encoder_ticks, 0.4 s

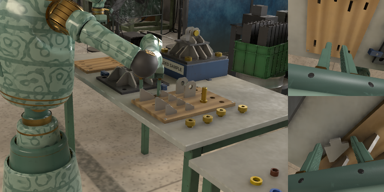R joints 58 51 -65 115 102 -114 -142, 424 -240 846, 0 0 -100, 84 -55 0, 61. L joints 122 62 -118 110 127 -96 74, 456 327 985, 0 0 -100, 0 -100 0, 20. Torso joints 305. Base. Camera -385 -1453 1376, 51 79 -35, 85 -53 2
2707,2630,1310,3354,3206,755,435,61,3438,2756,706,3300,3492,958,2885,20,305,0,0,2048

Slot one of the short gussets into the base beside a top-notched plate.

2707,2631,1309,3355,3206,756,439,11,3438,2756,706,3300,3492,958,2885,20,305,0,0,2048
